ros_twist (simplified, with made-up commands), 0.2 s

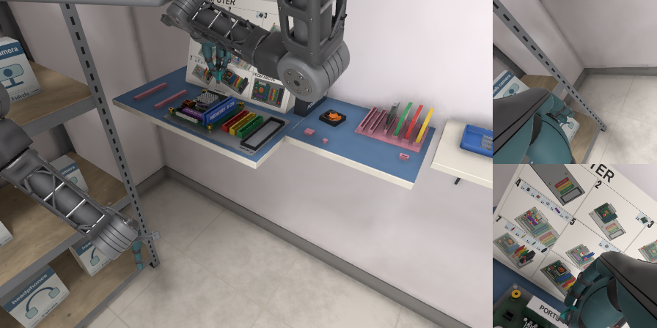R 472 -51 1003, 4 -1 -100, 90 -44 4, 4, tips 14 37 124, 24 56 125, 6 55 126, -10 43 55. L 75 111 632, -1 0 -100, -88 -48 1, 96, tips 15 12 123, 21 -106 124, 4 -106 125, -13 -107 122. Camera -371 -267 1364, 76 11 -64, 15 -99 0

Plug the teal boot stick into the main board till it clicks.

right_twist: {linear: {x: 0.065, y: 0.183, z: -0.040}, angular: {x: 0.00, y: -0.03, z: 0.04}}
right_gripper: {position: 0.000}
right_thumb: {thumb_x: 0.007, thumb_y: 0.017, thumb_z: -0.006}
right_index: {index_x: -0.003, index_y: -0.007, index_z: -0.002}
right_middle: {middle_x: 0.002, middle_y: -0.006, middle_z: -0.006}
right_ring: {ring_x: 0.000, ring_y: 0.000, ring_z: 0.000}
left_twist: {linear: {x: 0.000, y: 0.000, z: 0.000}, angular: {x: 0.00, y: 0.00, z: 0.00}}
left_gripper: {position: 0.096}
left_thumb: {thumb_x: 0.000, thumb_y: 0.000, thumb_z: 0.000}
left_index: {index_x: 0.000, index_y: 0.000, index_z: 0.000}
left_middle: {middle_x: 0.000, middle_y: 0.000, middle_z: 0.000}
left_ring: {ring_x: 0.000, ring_y: 0.000, ring_z: 0.000}
